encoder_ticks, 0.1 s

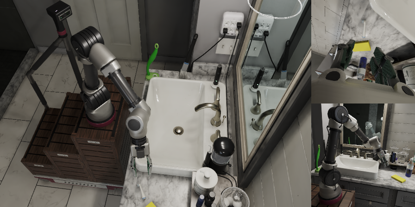R joints 37 5 126 -38 32 -112, 588 -490 1072, 11 -48 -87, 96 26 -3, 52. Camera 729 -978 2226, -9 60 -80, 99 13 -1
2464,2100,3482,1615,2409,768,52

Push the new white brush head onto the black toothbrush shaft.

2494,2137,3492,1562,2357,802,52
